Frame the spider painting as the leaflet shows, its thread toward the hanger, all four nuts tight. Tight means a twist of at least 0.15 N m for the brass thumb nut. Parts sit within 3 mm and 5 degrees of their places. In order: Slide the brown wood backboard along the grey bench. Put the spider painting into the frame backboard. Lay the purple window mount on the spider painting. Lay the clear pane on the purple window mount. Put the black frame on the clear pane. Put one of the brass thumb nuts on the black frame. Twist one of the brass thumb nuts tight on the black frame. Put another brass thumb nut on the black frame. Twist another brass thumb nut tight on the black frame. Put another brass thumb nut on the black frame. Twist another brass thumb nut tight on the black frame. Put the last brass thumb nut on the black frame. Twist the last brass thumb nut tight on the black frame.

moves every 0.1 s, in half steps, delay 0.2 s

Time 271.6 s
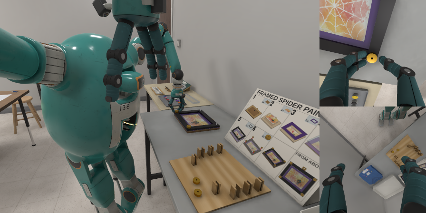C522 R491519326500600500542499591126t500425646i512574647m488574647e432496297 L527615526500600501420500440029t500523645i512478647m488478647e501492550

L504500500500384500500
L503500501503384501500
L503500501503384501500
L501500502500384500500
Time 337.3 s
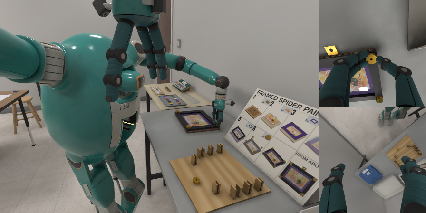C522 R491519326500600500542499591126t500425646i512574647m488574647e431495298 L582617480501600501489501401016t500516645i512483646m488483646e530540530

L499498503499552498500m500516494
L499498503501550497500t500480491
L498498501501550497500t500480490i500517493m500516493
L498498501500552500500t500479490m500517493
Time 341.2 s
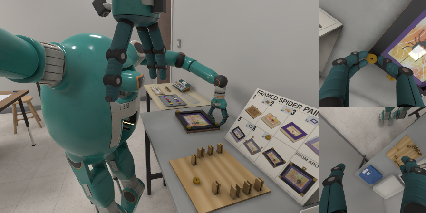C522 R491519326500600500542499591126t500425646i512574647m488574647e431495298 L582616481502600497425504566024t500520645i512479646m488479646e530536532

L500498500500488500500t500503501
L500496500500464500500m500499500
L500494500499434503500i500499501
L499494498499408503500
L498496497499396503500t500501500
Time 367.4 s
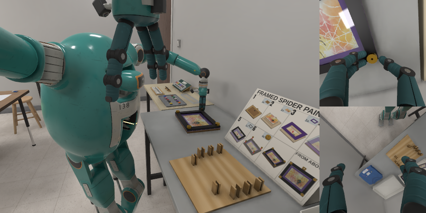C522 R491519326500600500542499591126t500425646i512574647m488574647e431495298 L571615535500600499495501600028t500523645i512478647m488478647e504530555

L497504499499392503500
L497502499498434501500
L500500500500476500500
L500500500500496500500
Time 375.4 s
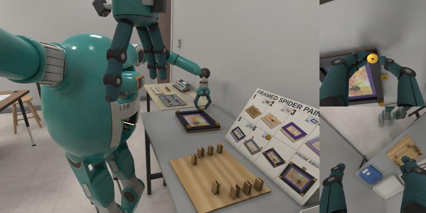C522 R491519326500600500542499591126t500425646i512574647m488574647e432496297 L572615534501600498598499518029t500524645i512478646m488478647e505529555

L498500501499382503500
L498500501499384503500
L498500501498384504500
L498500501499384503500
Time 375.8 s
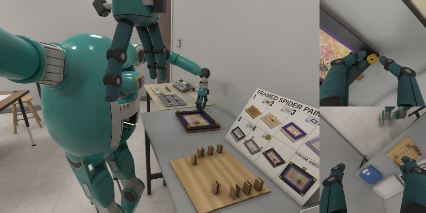C522 R491519326500600500542499591126t500425646i512574647m488574647e432496297 L571615535500600499549501587029t500524645i512478646m488478647e505529555

L498502501499384503500e498504501
L497504499499384503500
L497506499499386503500
L497504499499392503500
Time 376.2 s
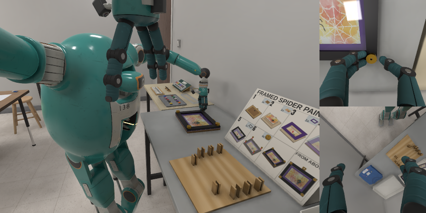C522 R491519326500600500542499591126t500425646i512574647m488574647e432496297 L571616535500600499466501594029t500524645i512478646m488478647e505529555

L499502498498432501500
L500500500500476500500
L500500500500496500500
L500500500
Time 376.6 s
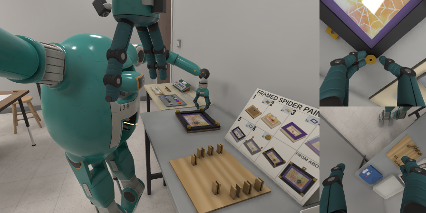C522 R491519326500600500542499591126t500425646i512574647m488574647e432496297 L571616535500600498418501557029t500524645i512478646m488478647e504529555

Lt500501500
L503502501t500497499i500502499m500503499
Lt500498500i500503500m500503500
L503502501t500496500i500504500m500505500
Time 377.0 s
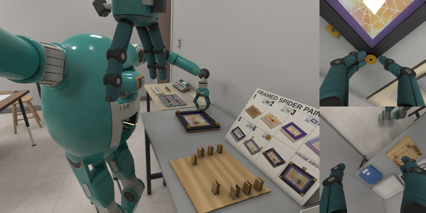C522 R491519326500600500542499591126t500425646i512574647m488574647e432496297 L571616535500600498418501557029t500524645i512478646m488478646e505529555

Lt500497501
Lt500497501i500504500m500505500
Lt500496500i500499500m500500499
Lt500499500i500500501m500501500
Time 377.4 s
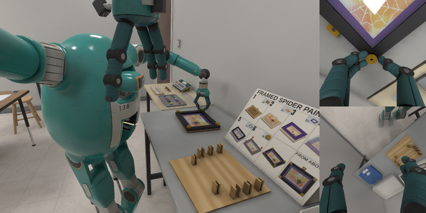C522 R491519326500600500542499591126t500425646i512574647m488574647e432496297 L571617535500600498418501557020t500519646i512481646m488482647e505530555

Lt500496499i500503499m500504499
Lt500493497i500507498m500508498
L500500500500504500500t500490496i500509497m500509497
L500500500500526500500
L500498500502554499500i500509497m500509497
L498498501501580497500t500491497
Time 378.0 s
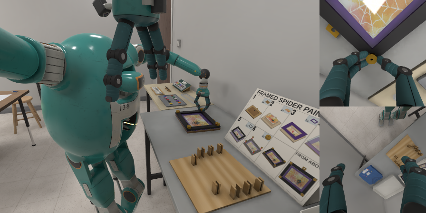C522 R491519326500600500542499591126t500425646i512574647m488574647e432496297 L571617535500600498422501563017t500517645i512482646m488483646e505530554

L501498502501598497500
L501498502501606497500i500508498
L503498501501608497500
L503500501501608497500
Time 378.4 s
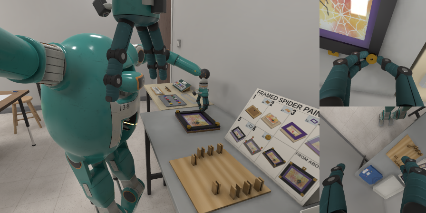C522 R491519326500600500542499591126t500425646i512574647m488574647e432496297 L571617535500600499479501598017t500517645i512482646m488484646e505530554

L502500499501608497500e502508499
L502498499501608497500
L503498501501608497500
L503498501502606496500
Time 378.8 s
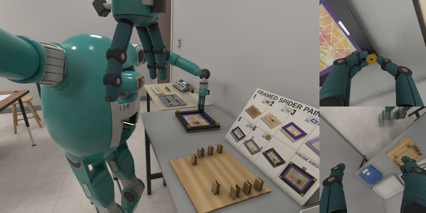C522 R491519326500600500542499591126t500425646i512574647m488574647e432496297 L572617535500600498556501583017t500517645i512482647m488484646e505531554

L500500500502606496500
L499500498501608497500
L502498499501608497500
L502498499501608497500
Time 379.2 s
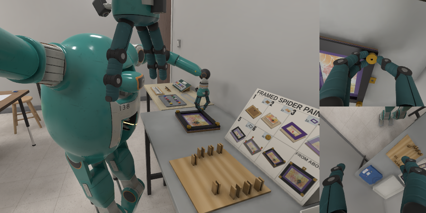C522 R491519326500600500542499591126t500425646i512574647m488574647e432496297 L572617535500600499598500518017t500517645i512482647m488484646e505530554

L502498499501608497500
L499500498501608497500
L499500498501608497500
L499498498501610497500
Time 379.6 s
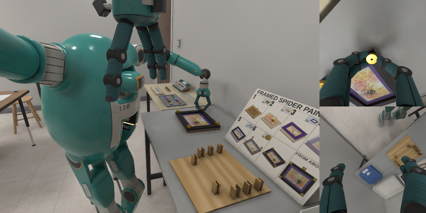C522 R491519326500600500542499591126t500425646i512574647m488574647e432496297 L572617535500600499582499443017t500517645i512482647m488484646e506530554

L501498497501610497500e494504501
L499500498501608497500
L499498498501608497500
L497500499501608497500
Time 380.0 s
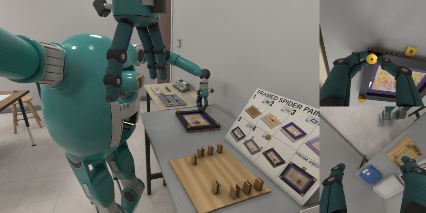C522 R491519326501600500542499591126t500425646i512574647m488574647e431495298 L572616534501600499515499401017t500517645i512482647m488484646e505530554

L497498499499608498500
L497500499499608498500
L498500501501608497500
L498498501501608497500
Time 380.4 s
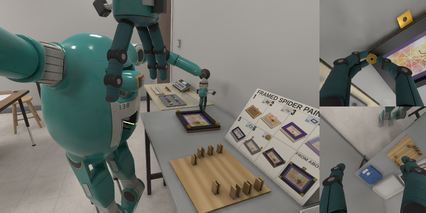C522 R491519326500600500542499591126t500425646i512574647m488574647e431495298 L572617534500600498440499420017t500517645i512482647m488484646e505530554

L499498498501608497500
L500498500501606497500
L500498500501600497500
L500498500501564497500
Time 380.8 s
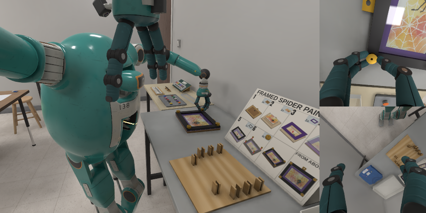C522 R491519326500600500542500591126t500425646i512574647m488574647e431495298 L571617534500600498401500487017t500517645i512482647m488484646e505530554

L500498500500524500500
hold
hold
L499498498500498500500t500493497i500506498m500505498
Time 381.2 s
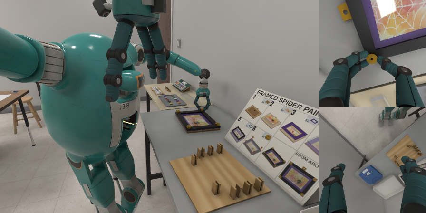C522 R491519326500600500542500591126t500425646i512574647m488574647e431495298 L572617535500600498401500517017t500517645i512482647m488484646e505530554

L499498498500496500500t500498499i500502499m500502499
L500498500500496500500t500501500i500499500m500499500
L500498500500492500500t500502500i500498500m500498500
L499496498500474500500t500503500i500497500m500497500
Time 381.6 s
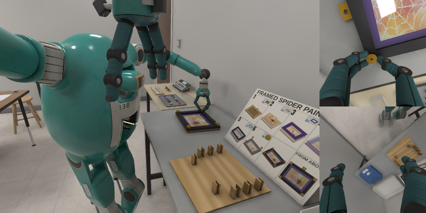C522 R491519326500600500542500591126t500425646i512574647m488574647e431495298 L571617535500600498401500514019t500518645i512481647m488483646e505530554

L499494498500452500500t500504500i500496500m500496500
L500496500499422503500
L500498500499396503500i500498500e498504501
L499500498499386503500t500501500m500498500
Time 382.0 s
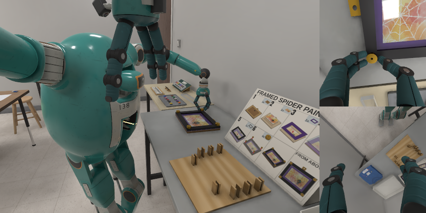C522 R491519326500600500542499591126t500425646i512574647m488574647e431495298 L571616534500600498402500479026t500522645i512478647m488479647e505529554

L499500498500384504500t500501500
L502498499500384504500
L502500499499384503500i500501500
L502500499499384503500
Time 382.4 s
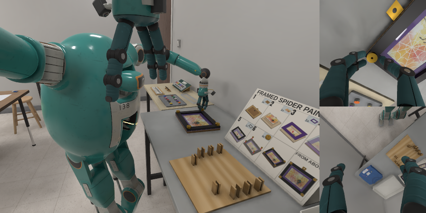C522 R491519326500600500542499591126t500425646i512574647m488574647e431495298 L572615534500600499452499413029t500523645i512477647m488478647e505529554

L502500499499384503500
L502500499499384503500
L503500501499384503500
L503500501499382503500
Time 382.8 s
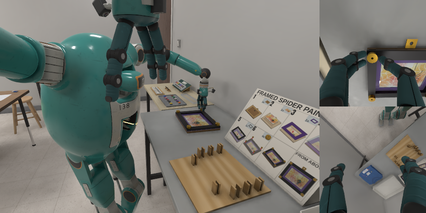C522 R491519326500600500542499591126t500425646i512574647m488574647e431495298 L572616534500600498535499406029t500523645i512478647m488478647e506529554

L501500502500384504500
L501500502500386504500e500508500
L501500502499384503500
L499502503499384503500
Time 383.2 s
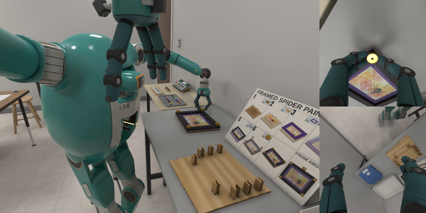C522 R491519326500600500542499591126t500425646i512574647m488574647e431495298 L572615534500600499594500466029t500523645i512478647m488478647e506530554

L504496502499384503500
L499500503499384503500
L498500501499382503500
L499500503499384503500
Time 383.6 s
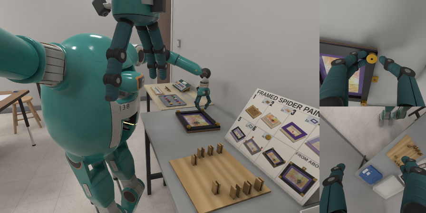C522 R491519326500600500542500591126t500425646i512574647m488574647e432496297 L572615535500600498587501549029t500523645i512478647m488478647e506530554

L499500503499384503500
L497500502499384505500
L497500502498384504500e497504502
L498502501499384503500
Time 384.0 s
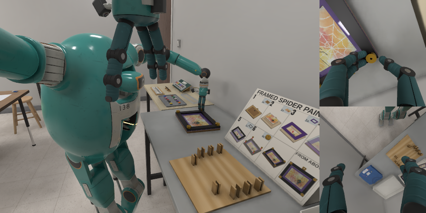C522 R491519326500600500542499591126t500425646i512574647m488574647e432496297 L572615535500600498519502598029t500523645i512478647m488478647e505529554

L497506499500384504500
L499504498500384504500
L497504499499392503500
L500502500500432500500
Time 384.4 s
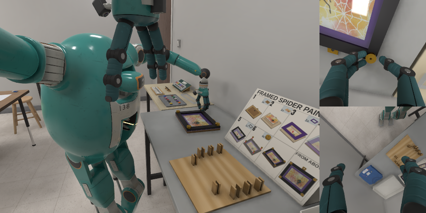C522 R491519326500600500542499591126t500425646i512574647m488574647e432496297 L572616535500600498438501578029t500523645i512478647m488478647e505529554

L500502500500474500500
hold
hold
Lt500499500i500501500
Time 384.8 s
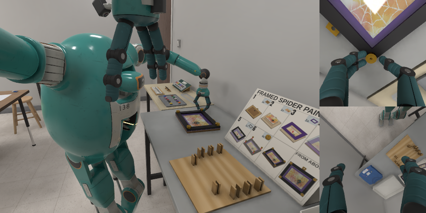C522 R491519326500600500542499591126t500425646i512574647m488574647e432496297 L571617535500600498417501556029t500523645i512478647m488478647e505529554

L501500497t500496499i500504499m500503499
Lt500497500i500504500m500503500
Lt500496500i500506500m500505500
Lt500496500i500505500
Lt500496500i500500499m500505500
Lt500499500i500502499m500501500
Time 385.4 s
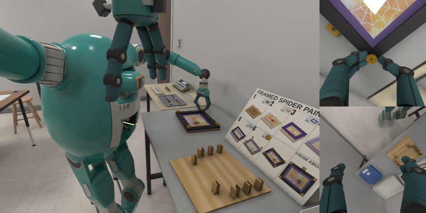C522 R491519326500600500542499591126t500425646i512574647m488574647e432496297 L572617535500600498417501556021t500519645i512481647m488481646e505529554

Lt500496499i500506498m500503499
Lt500493497i500509498m500505498
L500500500500504500500i500508498
L500500500500526500500i500508498m500506498
L500500500500554500500
L499500503501580497500
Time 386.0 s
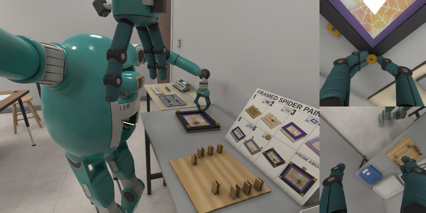C522 R491519326500600500542499591126t500425646i512574647m488574647e432496297 L572617535500600498419501559018t500517645i512482647m488483646e505529554

L499500503501598497500
L501500502501606497500
L502500499501608497500
L500500500502608496500t500492497i500509497m500506498
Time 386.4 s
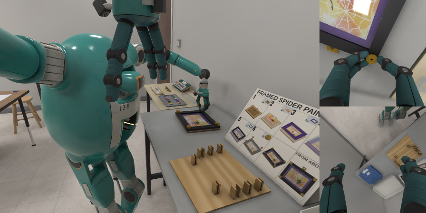C522 R491519326500600500542499591126t500425646i512574647m488574647e432496297 L572617535500600498469502595017t500517645i512483647m488483646e505530554

L500500500502608496500t500491497m500507498
L501500502501608497500t500493498i500507498m500505499
L503500501501608497500
L502500499501608497500t500492497i500508498m500506498
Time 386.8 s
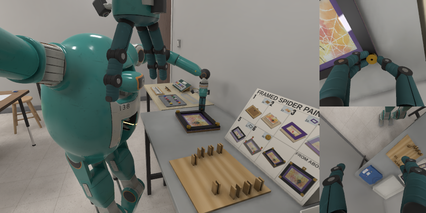C522 R491519326500600500542499591126t500425646i512574647m488574647e432496297 L572617535500600499546501589017t500517645i512483647m488483646e506529554

L502500499501608497500i500509497e496506500
L502500499501608497500i500508498
L502500499502608496500t500491497i500509497
L502500499502608496500t500492497i500508497
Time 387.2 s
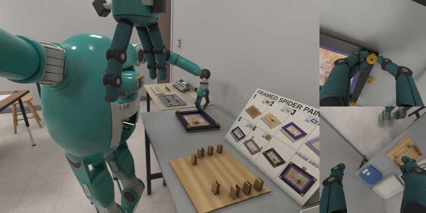C522 R491519326500600500542499591126t500425646i512574647m488574647e431495298 L572617534500600498596500529017t500517645i512483647m488483646e506530554

L502500499501608497500t500493497m500505498
L500500500501608497500i500507498
L499500498500608496500i500506498
L499500498500608496500
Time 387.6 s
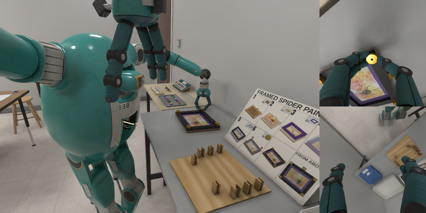C522 R491519326500600501542499591126t500425646i512574647m488574647e431495298 L572617534500600499587499451017t500518645i512483647m488484646e506530554

L499498498501608497500
L499498498501608497500t500491497i500508498
L501500497501608497500t500489496i500509497m500506498
L499500498501608497500
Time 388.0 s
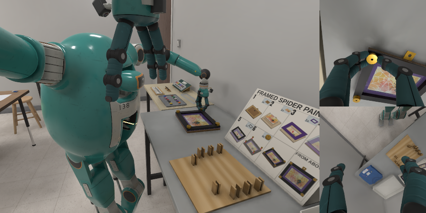C522 R491519326500600500542499591126t500425646i512574647m488574647e431495298 L572617534501600499526499403017t500518645i512483647m488484646e506529554

L499500498501608497500t500493498i500506498m500504499
L498498501501608497500
L500498500501608497500t500492497i500508498m500505498e497506502
L498500501501606497500t500491497m500506498
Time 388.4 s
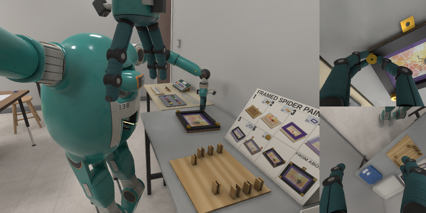C522 R491519326500600500542500591126t500425646i512574647m488574647e431495298 L572617534501600499448499414017t500517645i512483647m488483646e506529554

L499500498501606497500t500490496i500509497m500507498
L500498500501608497500
L500500500501602497500t500492497
L498500501500564500500t500491497i500510497
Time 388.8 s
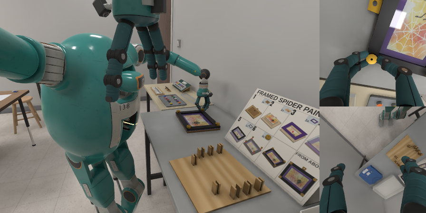C522 R491519326500600500542500591126t500425646i512574647m488574647e431495298 L572617534501600499403501477017t500517645i512483647m488483646e505530554

L498498501500524500500t500492497i500508497m500506498
Lt500494498i500507498m500505499
hold
Lm500505498
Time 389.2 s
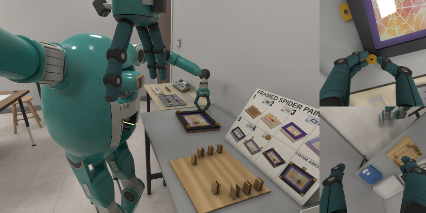C522 R491519326500600500542500591126t500425646i512574647m488574647e431495298 L572617534501600498401501516017t500517645i512483647m488483646e505529554

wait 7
Lt500495498i500506498m500504499
L498498501500498500500t500498499i500502499m500501499
L498498501500496500500t500501500i500499500m500499500
L500498500500492500500t500502500i500498500m500498500
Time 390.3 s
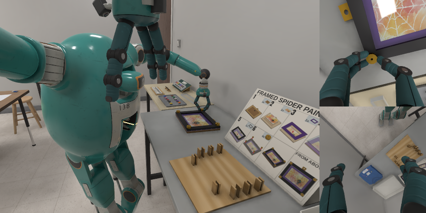C522 R491519326500600500542500591126t500425646i512574647m488574647e431495298 L572617534501600498401501515018t500518645i512482647m488483646e505529554

L500496500501474502500t500503500i500497500m500497500
L500496500499450503500t500504500i500496500m500496500
L499498498499420503500m500497500
L499498498499398503500
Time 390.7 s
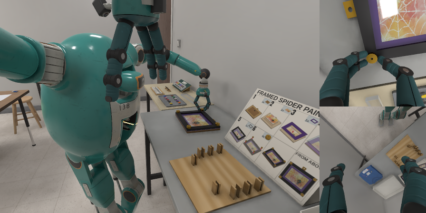C522 R491519326500600500542499591126t500425646i512574647m488574647e431495298 L572616534500600498400500495024t500521645i512479647m488480646e505529554

L501498497499388503500t500501500
L502500499499384503500t500501500i500500499
L502500499499384503500
L502500499498384504500
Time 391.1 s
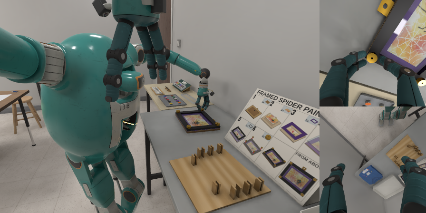C522 R491519326500600500542499591126t500425646i512574647m488574647e431495298 L572616534500600498434499425028t500523645i512477647m488478646e505528554

L502498499498384504500e500506500
L502500499499384503500
L501500502499384503500
L501500502499384503500
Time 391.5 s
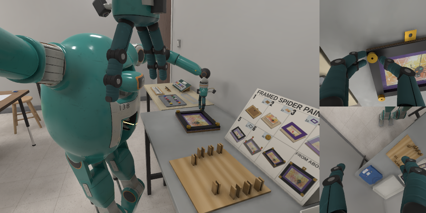C522 R491519326500600500542499591126t500425646i512574647m488574647e432496298 L572616534500600498514498401029t500523645i512478646m488478646e505529554

L501500502499384503500m500499500
L501500502499384503500
L501500502498384504500
L501500502498384504500
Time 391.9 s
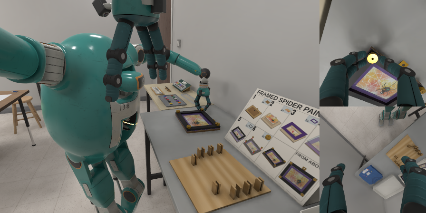C522 R491519326500600500542499591126t500425646i512574647m488574647e431496298 L572616534501600498584498446029t500523645i512478646m488478646e505528554

L501500502498384504500
L501500502500384504500
L498500501500382504500e500502500
L498500501499384503500
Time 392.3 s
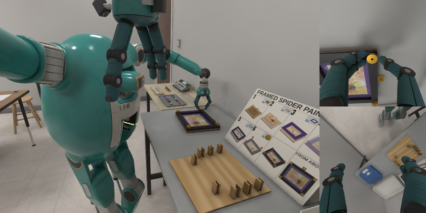C522 R491519326500600500542499591126t500425646i512574647m488574647e431496298 L572616535501600498596500529029t500523645i512478646m488477646e506528554

L498500501498384504500
L498500501498384504500
L498500501499386503500
L498500501499384503500
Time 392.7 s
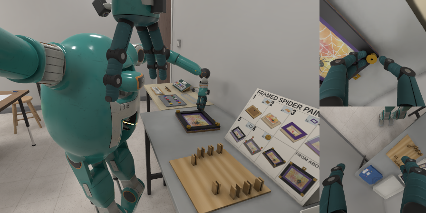C522 R491519326500600500542499591126t500425646i512574647m488574647e431495298 L572616535501600498540501592029t500523645i512478646m488477646e506528554

L498502501499384503500
L497504499498384504500e498508501
L499504498498384504500
L498504501498392504500
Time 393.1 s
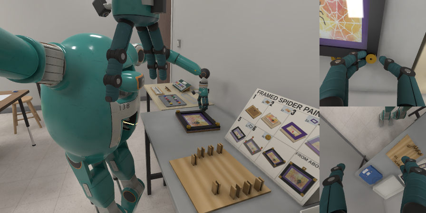C522 R491519326500600500542499591126t500425646i512574647m488574647e432496298 L572616535501600498456502590029t500523645i512478646m488477646e505528554

L500502500499432503500
hold
L500500500500496500500
hold
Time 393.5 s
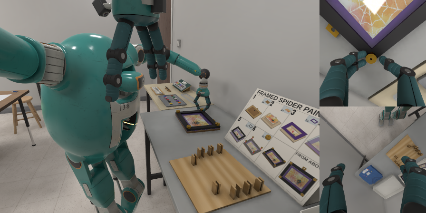C522 R491519326500600500542499591126t500425646i512574647m488574647e432496298 L571617535500600498418501557029t500524645i512478646m488477646e505528554

hold
L500502500499500498500
L498504501498500497500t500495498i500503499m500503499
Lt500497500i500503500m500503500
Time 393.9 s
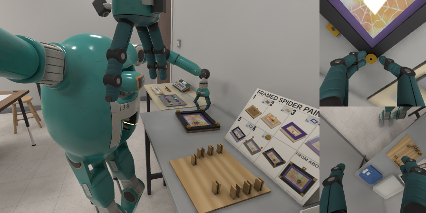C522 R491519326500600500542499591126t500425646i512574647m488574647e432496298 L571617535501600498417502556029t500523645i512478646m488477646e505528554

Lt500496500i500504500m500504500
Lt500497501i500499501m500504501
Lt500496500m500504500
Lt500496500i500498500m500502500
Lt500493497i500508498m500506498
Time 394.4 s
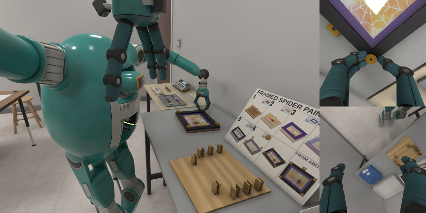C522 R491519326500600500542499591126t500425646i512574647m488574647e432496298 L571617535502600497417503556022t500518646i512478647m488481647e505528555

Lt500486494i500514496m500512496
Lt500484493i500516495m500514495
L499500498t500482492i500516495m500514495
Lt500480491i500517494m500512495
Lt500478489i500519493m500512495
